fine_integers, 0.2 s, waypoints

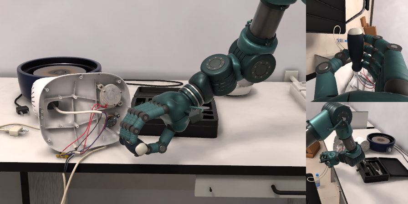R 389 432 86, -42 76 -50, -8 52 85, 24, tips 0 -24 145, 35 19 146, 12 19 146, -12 18 146, -35 16 146. Camera -571 403 510, 94 -1 -33, 0 -100 2
38908,43204,8585,3937,-24321,-13449,2391,0,-2355,14461,3455,1851,14619,1152,1941,14567,-1151,1769,14622,-3454,1558,14602

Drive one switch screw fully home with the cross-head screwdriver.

39109,43203,8385,3401,-22498,-15932,921,0,399,13328,3455,621,14181,1152,511,14030,-1152,679,14229,-3454,558,14220
